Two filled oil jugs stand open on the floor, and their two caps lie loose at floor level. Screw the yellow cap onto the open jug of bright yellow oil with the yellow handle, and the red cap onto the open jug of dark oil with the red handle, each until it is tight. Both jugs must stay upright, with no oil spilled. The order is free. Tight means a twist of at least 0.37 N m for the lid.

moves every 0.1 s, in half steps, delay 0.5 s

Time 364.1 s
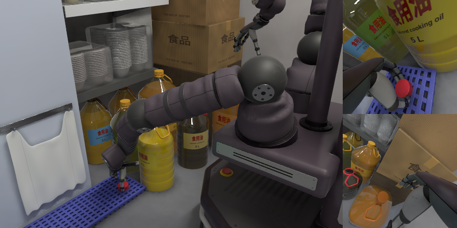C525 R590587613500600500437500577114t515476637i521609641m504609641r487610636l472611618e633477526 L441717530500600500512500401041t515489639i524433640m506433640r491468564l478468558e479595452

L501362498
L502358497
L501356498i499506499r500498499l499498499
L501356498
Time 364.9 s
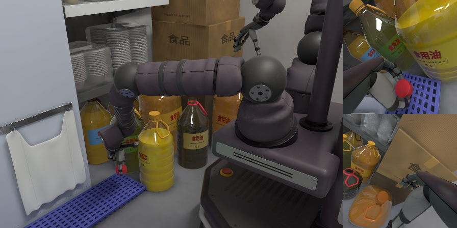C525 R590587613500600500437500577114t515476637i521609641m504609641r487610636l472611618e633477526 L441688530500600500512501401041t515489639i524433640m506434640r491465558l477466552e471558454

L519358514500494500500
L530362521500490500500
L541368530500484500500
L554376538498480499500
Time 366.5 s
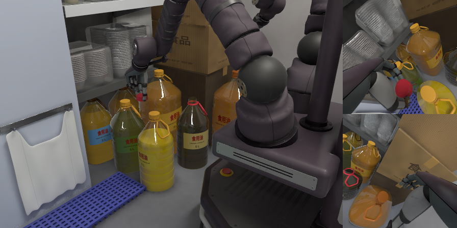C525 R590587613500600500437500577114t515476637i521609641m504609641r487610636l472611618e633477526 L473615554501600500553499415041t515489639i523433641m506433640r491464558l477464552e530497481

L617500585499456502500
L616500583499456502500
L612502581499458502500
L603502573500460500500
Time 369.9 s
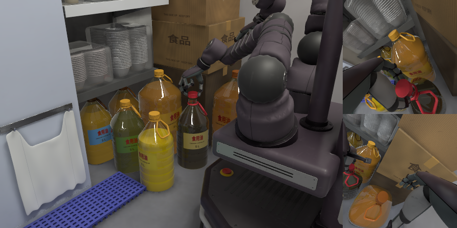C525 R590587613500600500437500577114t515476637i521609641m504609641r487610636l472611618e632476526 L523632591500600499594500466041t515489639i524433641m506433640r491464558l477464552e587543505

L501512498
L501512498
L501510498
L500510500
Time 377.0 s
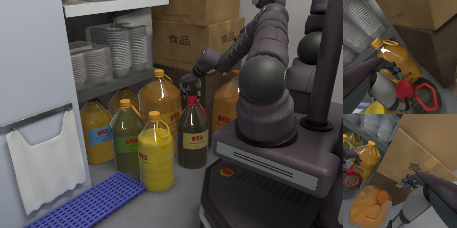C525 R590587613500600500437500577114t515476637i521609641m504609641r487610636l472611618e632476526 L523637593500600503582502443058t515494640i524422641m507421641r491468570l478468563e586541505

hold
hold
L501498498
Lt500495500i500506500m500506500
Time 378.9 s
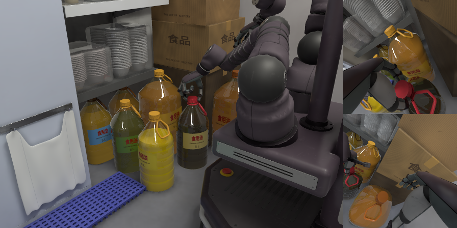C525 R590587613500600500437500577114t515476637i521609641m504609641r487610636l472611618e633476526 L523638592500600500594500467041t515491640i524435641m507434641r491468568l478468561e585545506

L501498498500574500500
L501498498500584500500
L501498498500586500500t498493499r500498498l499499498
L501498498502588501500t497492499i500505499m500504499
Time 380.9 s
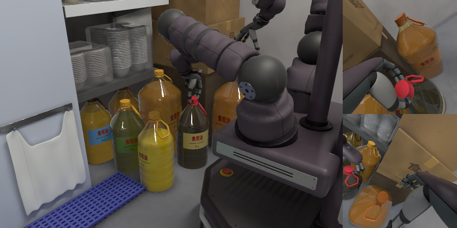C525 R590587613500600500437500577114t515476637i521609641m504609641r487610636l472611618e633476526 L524638592497600500441498419041t517491640i524436641m506435640r491463558l477464552e500540491

L500498496498526499500
L501498498500500500500
L501498498
hold
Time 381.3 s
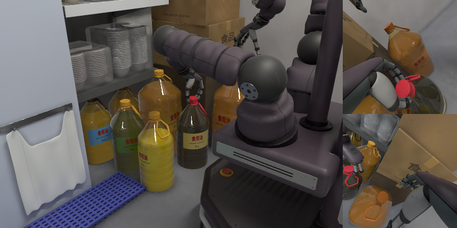C525 R590587613500600500437500577114t515476637i521609641m504609641r487610636l472611618e633476526 L524638592497600501420499440041t517491640i524434641m506435640r491463558l477464552e498551491

hold
hold
L500498500500504500500
L500498500500506500500t496488498i499509497m500505498
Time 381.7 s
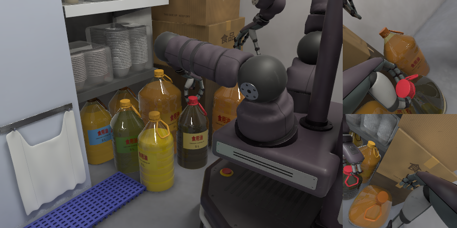C525 R590587613500600500437500577114t515476637i521609641m504609641r487610636l472611618e633476526 L524638592497600501418499443041t516491640i524434641m506435641r491463558l477464552e498553492

L501498498500512500500t496484498i498510497m500507498
L501498498500518500500t496482498i498512497m500509498
L501496498500522500500
L501498498500524500500t495482497
L501498498500520500500
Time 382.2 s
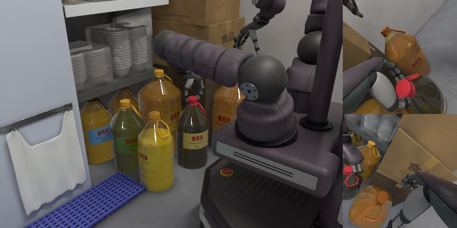C525 R590587613500600500437500577114t515476637i521609641m504609641r487610636l472611618e633476526 L524638592498600501418499442041t515491640i524434641m506435641r491463558l477464552e498553492

L501498498500516500500
L501498498500514500500
L501498498500512500500t492482497
L501498498500510500500
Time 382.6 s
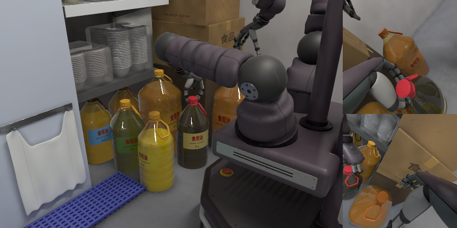C525 R590587613500600500437500577114t515476637i521609641m504609641r487610636l472611618e633476526 L524638592498600501414499450040t517491640i524435641m506436641r491463558l477464552e500555493

L501498498500510500500
L501498498499510502500
L501498498500498500500
Lt490482497m501507497
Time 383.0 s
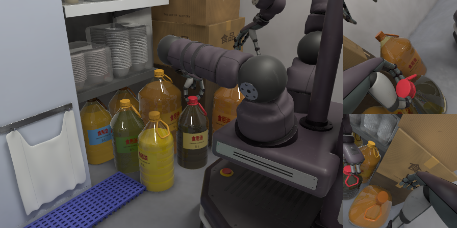C525 R590587613500600500437500577114t515476637i521609641m504609641r487610636l472611618e633476526 L524638592498600502410499457040t518491640i524435641m506436641r491463558l477464552e501557495

hold
hold
hold
Lt495491499i500506498m500504499
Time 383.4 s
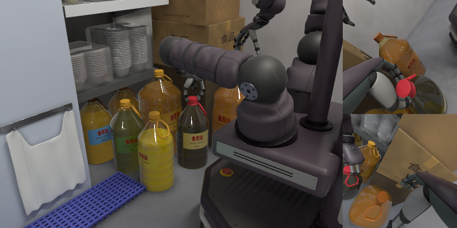C525 R590587613500600500437500577114t515476637i521609641m504609641r487610636l472611618e633476526 L524638592498600501408498460040t518491640i524435641m506436641r491463558l477464552e502558495

Lt501500500i500501500m500501500
Lt500502500i500498500m500498500
Lt499504500i499496500m500496500
Lt498509499i500485499m500485499r500502503l500501502
Lt497521499i500475499m500473499r500503507l501503506
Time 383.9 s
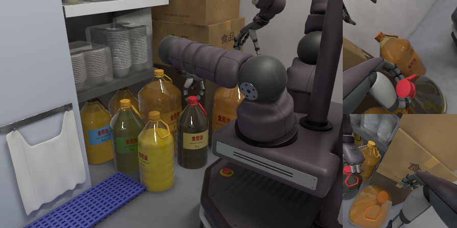C525 R590587613500600500437500577114t515476637i521609641m504609641r487610636l472611618e633476526 L524638592498600502410499457041t517491640i524435641m506436641r491463558l477464552e501557495

L498496499t498515499i500480499m500478499r500504508l501503507
Lt499505500m500489500r500501507l501502507
Lt500497500i500498500r500501505l500501504
Lr500500504
Ll500500501
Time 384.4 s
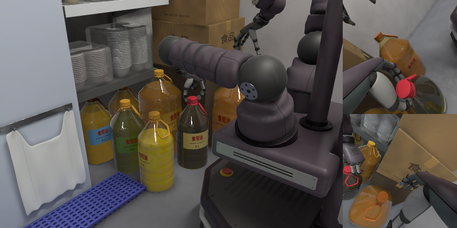C525 R590587613500600500437500577114t515476637i521609641m504609641r487610636l472611618e633476526 L524638592498600502409499458059t517499640i524424641m506425641r491465559l477465553e502557495

Lr500500501l500500501
L500490500500498500500
L501480498500494500500
L501458498498488499500
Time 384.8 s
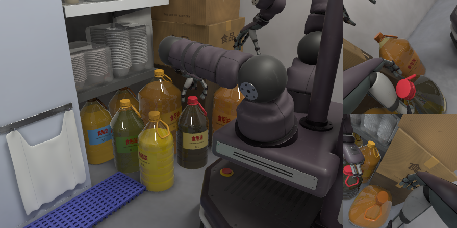C525 R590587613500600500437500577114t515476637i521609641m504609641r487610636l472611618e633476526 L524638592498600501409499458084t515508639i524409641m506409641r491467568l478468561e502557495

L500434496499482497500
L501414491499476497500
L502406478499472497500
L505408461499470497500
L509416442499468497500
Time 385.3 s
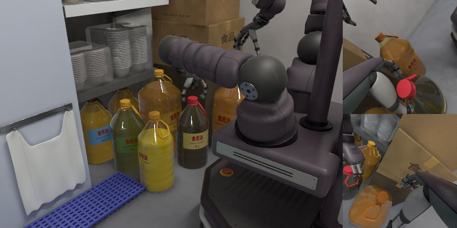C525 R590587613500600500437500577114t515476637i521609641m504609641r487610636l472611618e633476526 L524636592498600501410499457084t515507639i524409641m506409641r491468570l478468562e501555494

L511430432498470499500
L513442428498472499500e477406430
L510454438498478499500e487424441
L509466451498484499500
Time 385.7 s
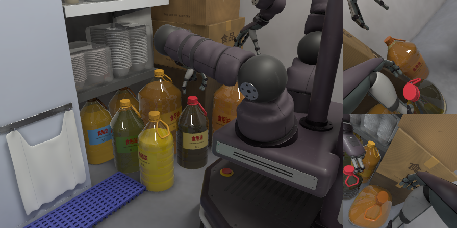C525 R590587613500600500437500577114t515476637i521609641m504609641r487610636l472611618e633476526 L524623591499600501417500445084t515507639i524409641m506409641r491468570l478468562e496542488

L504478470
L503488483500496500500
hold
hold
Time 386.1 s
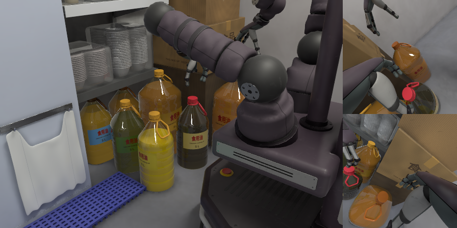C525 R590587613500600500437500577114t515476637i521609641m504609641r487610636l472611618e633476526 L526611580500600500427500431084t515507639i524409641m506409641r491468570l478468562e492525476

hold
hold
hold
hold
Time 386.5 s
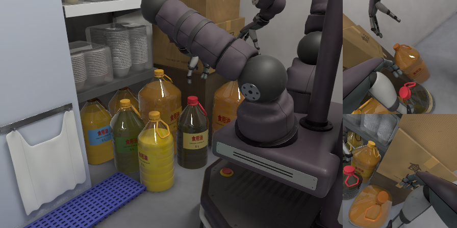C525 R590587613500600500437500577114t515476637i521609641m504609641r487610636l472611618e633477526 L527608575500600500431500427084t515507639i524409641m506409641r491468570l478468562e492520473

hold
hold
hold
hold
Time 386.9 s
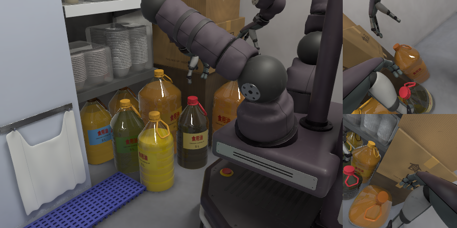C525 R590587613500600500437500577114t515476637i521609641m504609641r487610636l472611618e633476526 L527608575500600500431500427084t515507639i524409641m506409641r491468570l478468562e492520473

hold
hold
hold
hold
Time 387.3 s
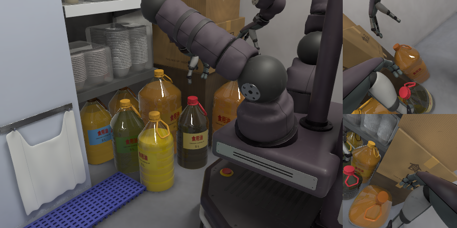C525 R590587613500600500437500577114t515476637i521609641m504609641r487610636l472611618e633476526 L527608575500600500431500428084t515507639i524409641m506409641r491468570l478468562e492520473

done
